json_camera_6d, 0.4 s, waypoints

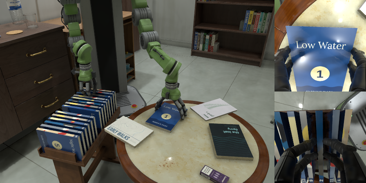R -264 10 1247, 4 88 48, 30 -47 83, 12, tips 18 -14 147, 18 13 146, -18 14 146, -18 -13 145. L 174 106 1182, 4 87 49, 84 24 -49, 126, tips 19 76 145, 18 -73 146, -18 -73 146, -18 76 145. Base. Camera 1150, -4 -87 -49
{"right": {"position": [-0.264, 0.010, 1.247], "rotation": [-0.952, -0.115, 0.285, 0.305, -0.468, 0.830], "gripper": 0.012, "thumb": [0.018, -0.014, 0.147], "index": [0.018, 0.013, 0.146], "middle": [-0.018, 0.014, 0.146], "ring": [-0.018, -0.013, 0.145]}, "left": {"position": [0.174, 0.106, 1.182], "rotation": [0.541, -0.430, 0.723, 0.840, 0.237, -0.488], "gripper": 0.126, "thumb": [0.019, 0.076, 0.145], "index": [0.018, -0.073, 0.146], "middle": [-0.018, -0.073, 0.146], "ring": [-0.018, 0.076, 0.145]}, "base": [0.000, 0.000, 0.000]}

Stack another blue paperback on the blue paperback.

{"right": {"position": [-0.264, 0.015, 1.251], "rotation": [-0.952, -0.119, 0.283, 0.305, -0.472, 0.827], "gripper": 0.000, "thumb": [0.018, 0.004, 0.138], "index": [0.018, -0.011, 0.134], "middle": [-0.018, -0.011, 0.134], "ring": [-0.018, 0.010, 0.134]}, "left": {"position": [0.173, 0.106, 1.181], "rotation": [0.541, -0.425, 0.726, 0.841, 0.246, -0.483], "gripper": 0.126, "thumb": [0.019, 0.079, 0.144], "index": [0.018, -0.076, 0.146], "middle": [-0.018, -0.076, 0.145], "ring": [-0.018, 0.079, 0.145]}, "base": [0.000, 0.000, 0.001]}
